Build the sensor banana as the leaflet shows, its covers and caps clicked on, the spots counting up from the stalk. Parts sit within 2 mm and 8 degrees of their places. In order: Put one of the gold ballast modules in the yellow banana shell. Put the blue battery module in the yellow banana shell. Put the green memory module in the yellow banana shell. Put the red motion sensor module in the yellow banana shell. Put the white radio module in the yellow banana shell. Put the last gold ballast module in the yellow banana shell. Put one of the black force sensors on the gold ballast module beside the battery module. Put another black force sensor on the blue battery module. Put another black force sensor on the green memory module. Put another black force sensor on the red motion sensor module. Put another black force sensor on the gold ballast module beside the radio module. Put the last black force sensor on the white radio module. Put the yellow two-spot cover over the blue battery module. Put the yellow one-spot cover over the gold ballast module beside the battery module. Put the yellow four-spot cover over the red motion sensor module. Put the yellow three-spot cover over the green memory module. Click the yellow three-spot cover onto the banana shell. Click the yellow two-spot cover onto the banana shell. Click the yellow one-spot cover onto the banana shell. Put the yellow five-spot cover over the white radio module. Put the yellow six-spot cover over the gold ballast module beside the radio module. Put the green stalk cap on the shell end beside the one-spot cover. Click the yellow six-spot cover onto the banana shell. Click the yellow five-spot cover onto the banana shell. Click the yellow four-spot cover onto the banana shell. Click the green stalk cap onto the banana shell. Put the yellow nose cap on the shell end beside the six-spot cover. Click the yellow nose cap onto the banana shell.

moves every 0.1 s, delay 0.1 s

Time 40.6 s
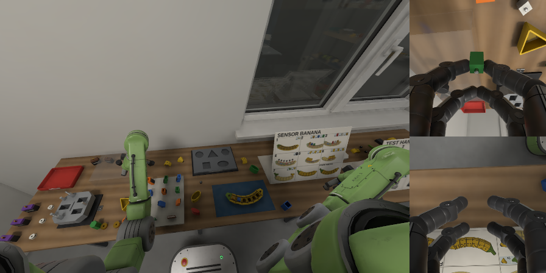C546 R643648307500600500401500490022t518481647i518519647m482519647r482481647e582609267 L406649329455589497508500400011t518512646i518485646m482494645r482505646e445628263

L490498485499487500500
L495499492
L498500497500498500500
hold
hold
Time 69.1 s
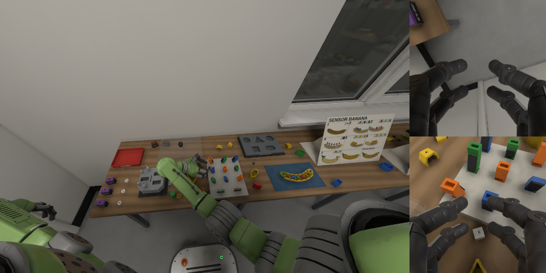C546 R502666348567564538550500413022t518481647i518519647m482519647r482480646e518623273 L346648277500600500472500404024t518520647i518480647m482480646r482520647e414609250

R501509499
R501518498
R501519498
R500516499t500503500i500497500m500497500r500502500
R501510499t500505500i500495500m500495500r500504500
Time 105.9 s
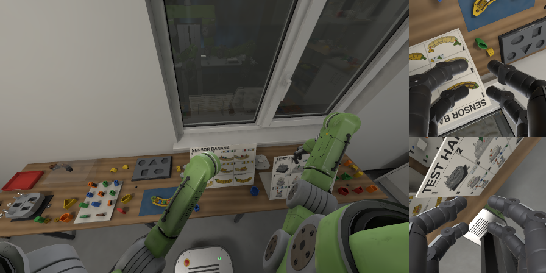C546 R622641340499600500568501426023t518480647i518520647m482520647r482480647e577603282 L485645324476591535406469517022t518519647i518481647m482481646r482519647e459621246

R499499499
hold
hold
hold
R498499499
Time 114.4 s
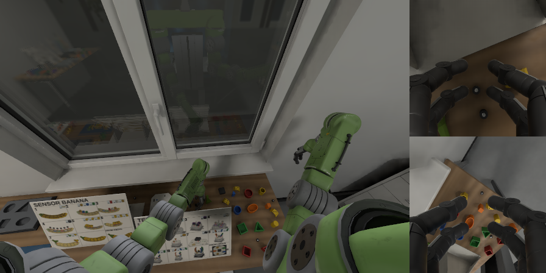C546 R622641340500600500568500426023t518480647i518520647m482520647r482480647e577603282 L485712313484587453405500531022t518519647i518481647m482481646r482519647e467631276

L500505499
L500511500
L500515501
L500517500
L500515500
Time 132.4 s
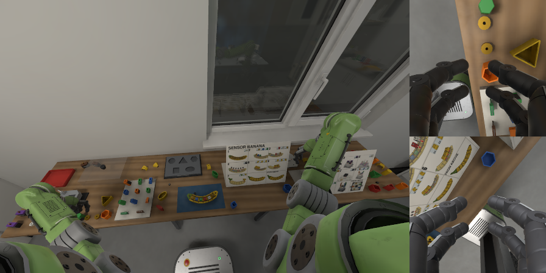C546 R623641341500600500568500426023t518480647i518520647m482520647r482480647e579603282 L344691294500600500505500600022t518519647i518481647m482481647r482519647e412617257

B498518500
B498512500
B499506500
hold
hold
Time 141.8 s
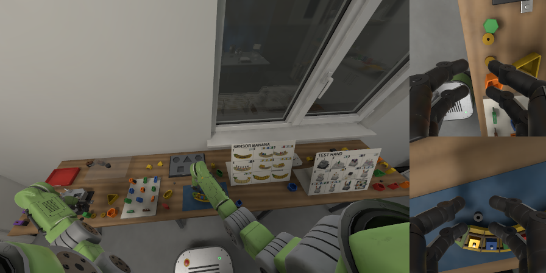C546 R494715341501600507599500485027t518478647i518521647m482521647r482479647e533636272 L344690294500600500505500600022t518519647i518481647m482481647r482519647e411618257

R502502499499503500500t500502499i500497499m500497499r500503499
R502504499499505500500t500506498i500492497m500492497r500508497
R502505500499506500500t500501500i500498500m500498500r500502500
R502505501498506500500t500503499i500495499m500495499r500505499
R502507501499504500500t500499501i500502501m500503501r500497501
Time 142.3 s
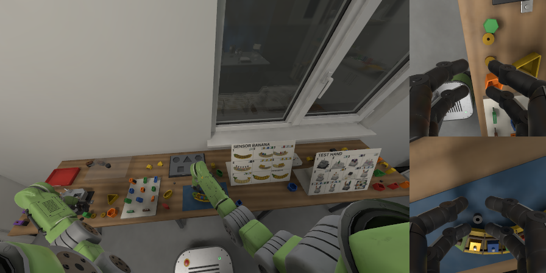C546 R495718341501600504597500477019t518481646i518517646m482517646r482483646e532636274 L344690294500600500505500600022t518519647i518481647m482481647r482519647e411618257

R502509500500502500500i500502501m500502501
R501510499r500497501
R501508499
R501504499
hold
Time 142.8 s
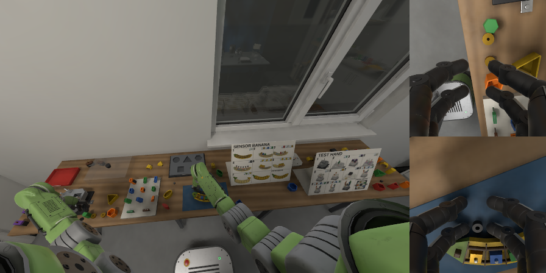C546 R495722341502600504597499475022t518481647i518519646m482519646r482481646e531636275 L344690294500600500505500600022t518519647i518481647m482481647r482519647e411618257

hold
Rt500505500i500495500m500495500r500504500
hold
Rt500505500i500495500m500495500r500505500
Rt500505500i500495500m500495500r500505500
Rt500505500i500495500m500494500r500505500
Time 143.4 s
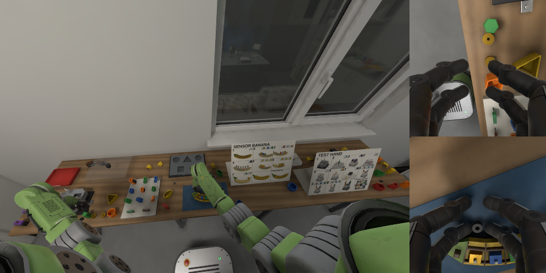C546 R495722341502600504597499475010t518487647i518513647m482516647r482486646e531636275 L344690294500600500505500600022t518519647i518481647m482481647r482519647e411618257

Rt500505500i500495500r500505500
Rt500505500i500495500m500493499r500505500
Rt500505500i500495500m500498499r500500499
Rt500501500i500499500m500495499r500503499
Rt500503498i500494497m500490496r500508497
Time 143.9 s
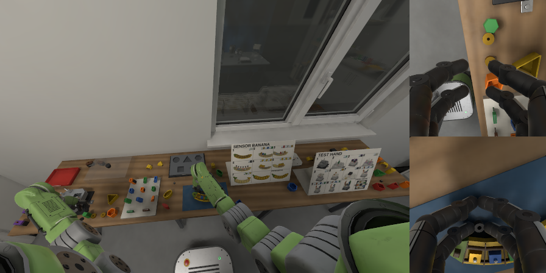C546 R495722342502600504597499475000t518494647i518508647m482515648r482488647e531636276 L344690295500600500505500600022t518519647i518481647m482481647r482519647e411618257

Rt500506496i500490494m500485494r500513495
Ri500490495m500485494r500513495
Rt500501499i500497499m500493498r500506498
Rm500493498
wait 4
R501497499
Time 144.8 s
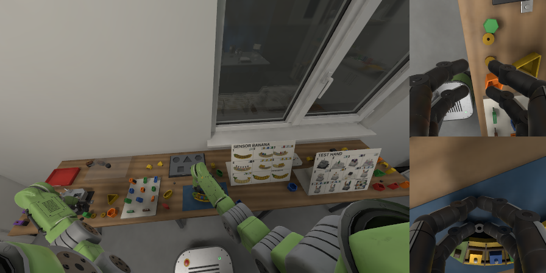C546 R495722341502600504597499475000t518493646i518506646m482514647r482489647e531636275 L344690294500600500505500600022t518519647i518481647m482481647r482519647e411618257

R501493499500501500500
R500491499
R500492499
R501495499
hold
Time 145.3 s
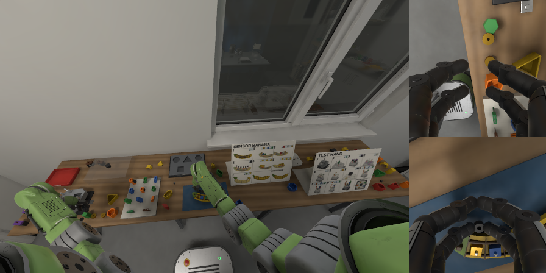C546 R495719341502600504597499474000t518493646i518506646m482514647r482489647e532636274 L344690294500600500505500600022t518519647i518481647m482481647r482519647e411618257

hold
hold
R501490500
R502480499
R508472499500501500500
R518470499500503500500
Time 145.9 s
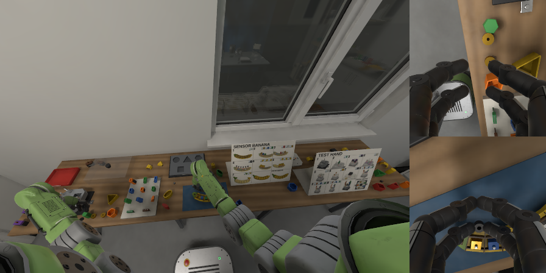C546 R495713341502600504597499474000t518493646i518506646m482514647r482489647e534635272 L344690294500600500505500600022t518519647i518481647m482481647r482519647e411618257

R535477500500508500500
R551489501500511500500
R559497501499513500500
R562500501499514499500
R563501501500514499500
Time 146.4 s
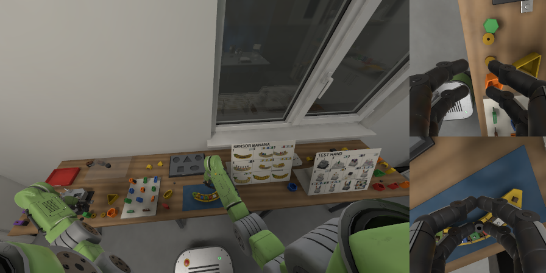C546 R518705342501600504590500457000t518493646i518506646m482514647r482489647e543637266 L344690294500600500505500600022t518519647i518481647m482481647r482519647e411618257

R562501501501513499500
R562502499502513498500
R562502498503512496500
R562504497506511494500
R562505497508510493500
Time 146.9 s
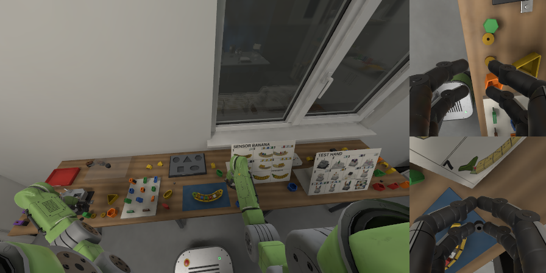C546 R552706342506600507578500437000t518493646i518506646m482514647r482489647e550638260 L344690294500600500505500600022t518519647i518481647m482481647r482519647e411618257

R561506496509508491500
R561508494510507489500
R561508494511507488500
R561508493511508487500
R561508494511508487500
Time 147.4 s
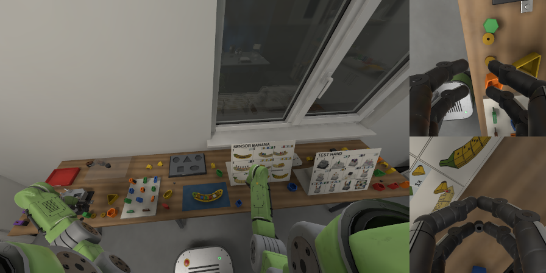C546 R585709341524594522568500426000t518493646i518506646m482514647r482489647e551641252 L344690295500600500505500600022t518519647i518481647m482481647r482519647e411618257

R560508495511507487500
R556508495510506486500
R548507494509506486500
R530506495509504488500
R513504497508502490500
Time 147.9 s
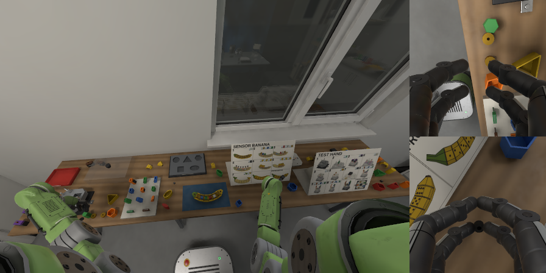C546 R614713339548581534558499419000t518493646i518506646m482514647r482489647e552643249 L344690295500600500505500600022t518519647i518481647m482481647r482519647e411618257

R503503497506501491500
R499502498506500491500
R498502498506500491500
R499503498506500492500
R500502499506500492500
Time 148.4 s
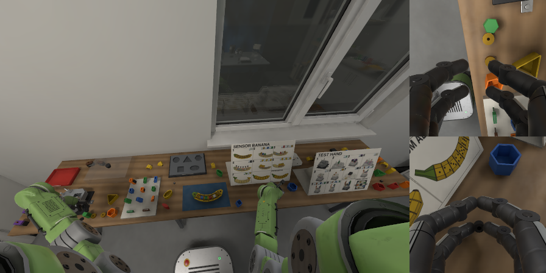C546 R616714338561567542557499418000t518493646i518506646m482514647r482489647e549645245 L344690295500600500505500600022t518519647i518481647m482481647r482519647e411618257

R499502498506500492500
R499503498505500493500
R499503498505500493500
R499502498506500492500
R499502498506500492500
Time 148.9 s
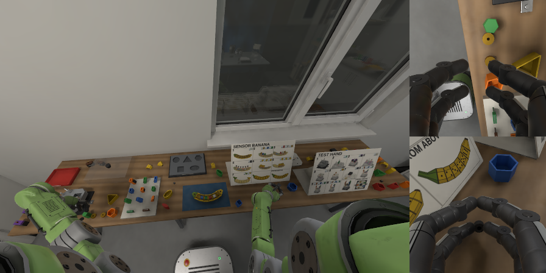C546 R615715338569554548557500418000t518493646i518506646m482514647r482489647e549646243 L344690295500600500505500600022t518519647i518481647m482481647r482519647e411618257

R499503498505500492500
R500503498506500492500
R500503498506500492500
R499502498505500493500
R499502498505500493500
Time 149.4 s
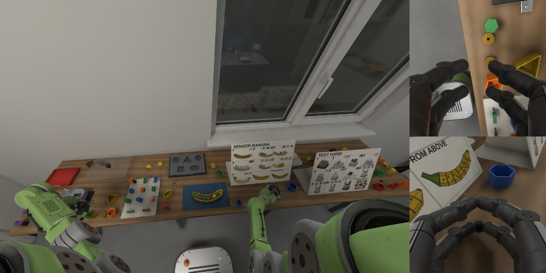C546 R614716337576537553557499418000t518493646i518506646m482514647r482489647e549647244 L344690295500600500505500600022t518519647i518481647m482481647r482519647e411618257

R500503498506500493500
R500507499504500494500
R500510500502500497500
R500507499501500499500
hold
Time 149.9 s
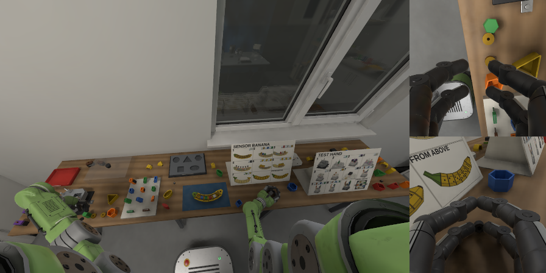C546 R614719337579526555557500418000t518493646i518506646m482514647r482489647e551647250 L344690295500600500505500600022t518519647i518481647m482481647r482519647e411618257

R501500499
hold
hold
Rt500501500i500499499m500494498r500504498
Rt500495500i500505500m500499499r500499499
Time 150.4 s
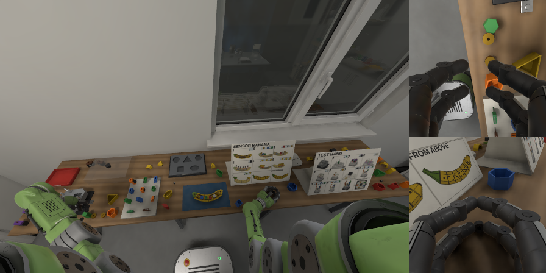C546 R614720337579526555557500418000t518493646i518506646m482514647r482489647e551647251 L344690295500600500505500600022t518519647i518481647m482481647r482519647e411618257

Rt500489501i500511501m500504500r500494500
Rt500489501i500512501m500506500r500493500
Rr500493500
Rt500497500r500496500
Rr500499500
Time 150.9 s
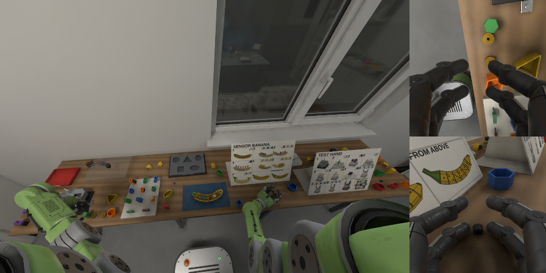C546 R614720337579526555557500418022t518481647i518519647m482520647r482480647e551647251 L344690295500600500505500600022t518519647i518481647m482481647r482519647e411618257

hold
R501500500500500501500
R502499500498500503500
R502498500496500505500
R502498499495499507500
R503498500494499509500
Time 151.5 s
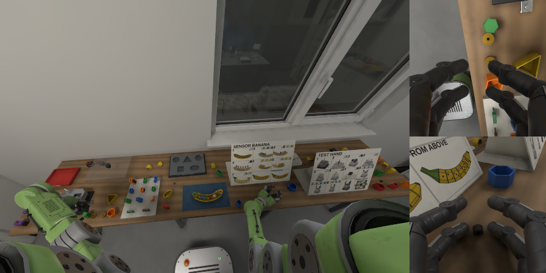C546 R614719337577534554558500418023t518481647i518519647m482520647r482481647e550647247 L344690295500600500505500600022t518519647i518481647m482481647r482519647e411618257

R503497500493500511500
R503497501492500512500
R503498502492500512500
R503499502491500513500
R503499502491500514500
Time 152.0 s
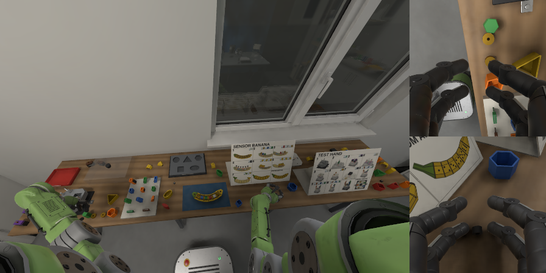C546 R616719338567558547558500418023t518481647i518519647m482520647r482481647e549646245 L344690295500600500505500600022t518519647i518481647m482481647r482519647e411618257

R503500501491500514500
R503500501490499514500
R503500501490499514500
R504500502490500515500
R504501502488500517500
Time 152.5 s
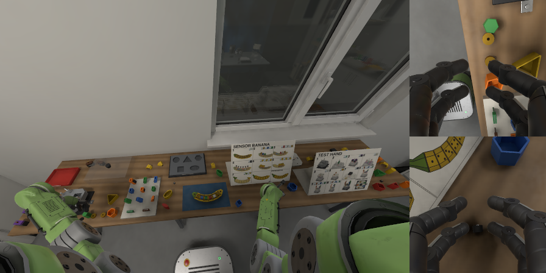C546 R617719338548580535558501418023t518481647i518519647m482520647r482481647e553643252 L344690295500600500505500600022t518519647i518481647m482481647r482519647e411618257

R504501502487500518500
R504501502487500518500
R504501502488500516500
R504500501491500513500
R502500500493500509500
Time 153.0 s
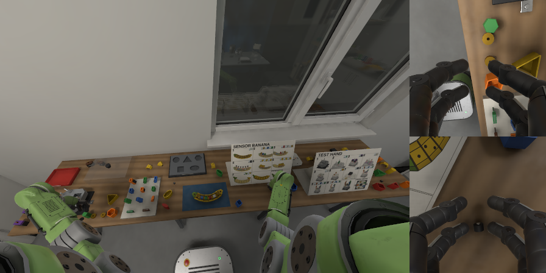C546 R617721339522596516558501419023t518481647i518519647m482520647r482481647e564638267 L344690294500600500505500600022t518519647i518481647m482481647r482519647e411618257

R501500499496500505500
R501500499
hold
hold
hold
R500501499500498501500
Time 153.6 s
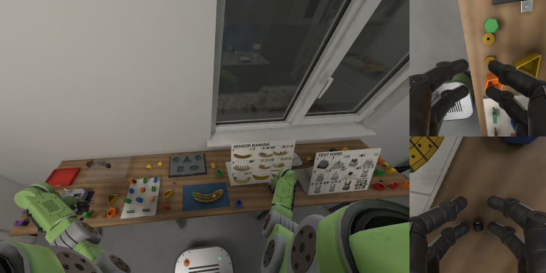C546 R617721339517598513558500419023t518481647i518519647m482520647r482481647e566637270 L344690294500600500505500600022t518519647i518481647m482481647r482519647e411618257

R500503499499497501500
hold
R500500500500499500500
R500500499
Rt500505500i500495500m500494500r500505500
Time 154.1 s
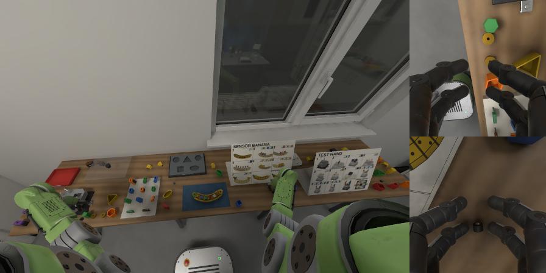C546 R617722339516598512561500420023t518481647i518519647m482520647r482481647e566637270 L344690294500600500505500600022t518519647i518481647m482481647r482519647e411618257

hold
Rt500506500i500495500m500494500r500506500
Rt500505500i500494500m500494500r500506500
Rt500505500i500494500m500494500r500506500
Rt500505500i500494500m500499500r500501500
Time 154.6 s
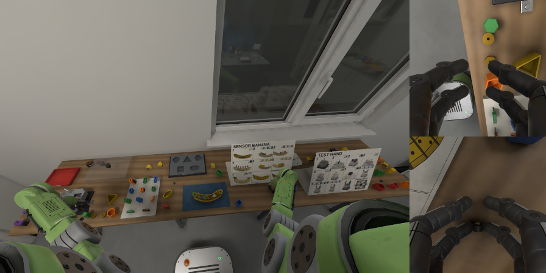C546 R617722339516598512561500420008t518488647i518512647m482513647r482487647e566637270 L344690294500600500505500600022t518519647i518481647m482481647r482519647e411618257

Rt500505500i500494500
Rt500505500i500494500
Rt500502498i500496497m500491497r500509497
Rt500505497i500491495m500486495r500514495
Rt500502498i500497497m500492497r500508497
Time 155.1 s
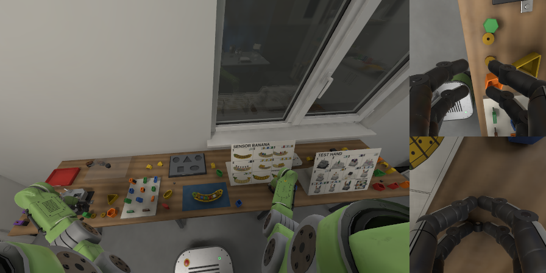C546 R617722339516598512561500420000t518493646i518506646m482512647r482487647e566637270 L344690294500600500505500600022t518519647i518481647m482481647r482519647e411618257

hold
Rt500501499
Ri500497499
hold
R500501499
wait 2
R500500498501500498500
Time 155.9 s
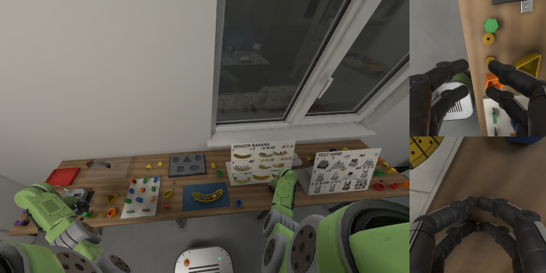C546 R617722339516598512561500420000t518493646i518506646m482512647r482488647e566637270 L344690294500600500505500600022t518519647i518481647m482481647r482519647e411618257

R499498498503500497500
R499498499504500496500
R500498499504500495500
R500497499503500495500
R500497498504500495500
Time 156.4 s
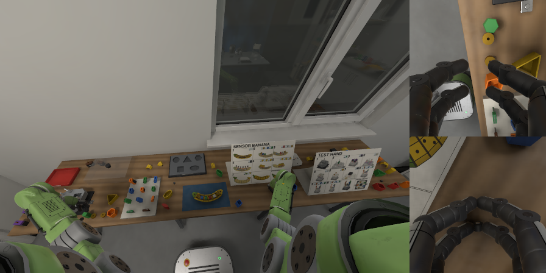C546 R617721339523596517561500420000t518493646i518506646m482512647r482488647e562639265 L344690294500600500505500600022t518519647i518481647m482481647r482519647e411618257

R499498498505500494500
R498498498507500491500
R498498497509500487500
R498499496511500485500m500493498
R498499497512500485500
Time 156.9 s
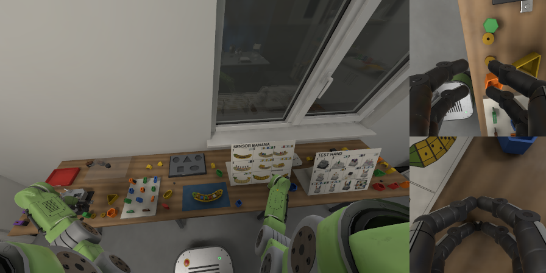C546 R616720338539588529561499420000t518493646i518506646m482511647r482488647e555643255 L344690294500600500505500600022t518519647i518481647m482481647r482519647e411618257

R498499497512500485500
R498500497511500486500
R498501497510500487500
R498500497510500487500
R497501497510500487500
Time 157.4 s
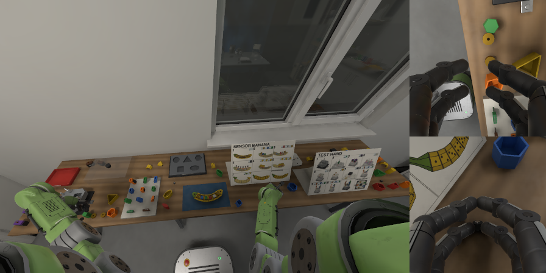C546 R616719338559567545560500420000t518493646i518506646m482511647r482488647e550645245 L344690295500600500505500600022t518519647i518481647m482481647r482519647e411618257

R498502497510500488500
R498502497509500488500
R498502497508500489500
R499502498508500491500
R500501499506500493500
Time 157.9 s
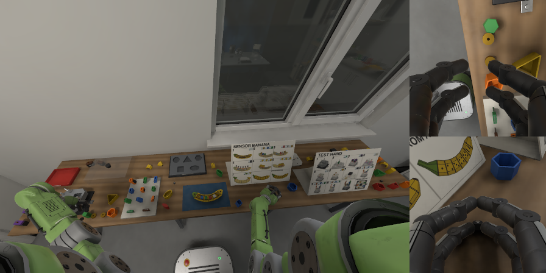C546 R614719337571545554561499420000t518493646i518506646m482511647r482488647e549647244 L344690295500600500505500600022t518519647i518481647m482481647r482519647e411618257

R500501499504500495500
hold
hold
hold
hold
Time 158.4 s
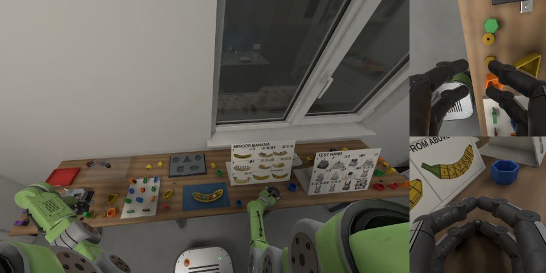C546 R614720337574538556561500420000t518493646i518506646m482511647r482488647e549647245 L344690295500600500505500600022t518519647i518481647m482481647r482519647e411618257

hold
hold
hold
Rt500498500i500502499m500498498r500503498
Rt500491501i500509501m500505500r500496500
